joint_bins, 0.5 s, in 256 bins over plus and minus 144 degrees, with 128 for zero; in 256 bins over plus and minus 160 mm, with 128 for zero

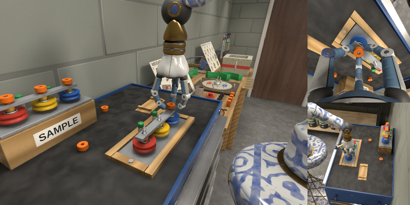R joints 55 17 60 119 -19 53 -87, 427 -18 73, 0 0 -100, -21 98 0, 33, tips 0 -24 146, 21 12 147, -21 12 147. Torso joints 574. Base. Camera 236 433 295, 44 -80 -41, -87 -49 1

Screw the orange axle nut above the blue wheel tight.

133 132 136 128 122 130 96 58 128 128 128 128 128 128 128 128 128 128 128 128 128
